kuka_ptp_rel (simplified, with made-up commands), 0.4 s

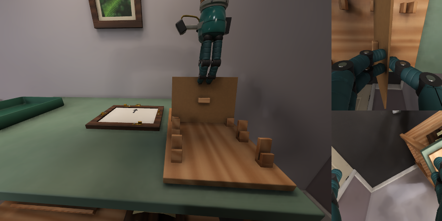R joints 5 116 58 134 -46 97 165, 264 -262 1077, 1 0 -100, 16 99 0, 126, tips 0 -75 146, 12 74 147, -12 74 147. L joints 118 50 -83 92 -78 86 88, 519 76 946, 1 0 -100, 93 36 1, 0, tips 0 8 145, 12 -9 147, -12 -9 146. Torso joints 415. Base. Head 25 23. Camera 184 39 982, 84 39 -39, 42 -91 0

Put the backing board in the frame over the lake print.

L: PTP_REL {A1 2.87, A2 1.01, A3 1.81, A4 -3.12, A5 2.65, A6 4.16, A7 -2.87}
